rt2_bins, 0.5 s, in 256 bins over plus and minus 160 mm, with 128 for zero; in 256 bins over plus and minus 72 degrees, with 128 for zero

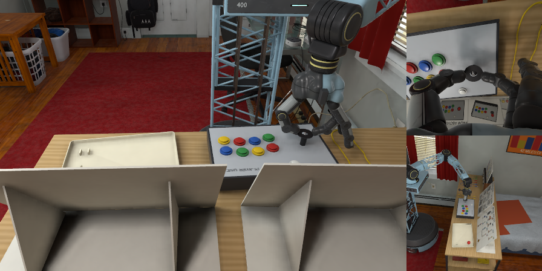R 681 90 87, 1 -1 -100, 8 100 -1, 30, tips 0 -29 158, 30 101 174, 0 24 161, -30 101 173. Camera 1319 -152 537, -81 -3 -59, -4 100 0

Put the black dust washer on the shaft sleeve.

0 128 128 124 128 128 128 228 128 128 128 128 128 128 128 128 128 128 128 128
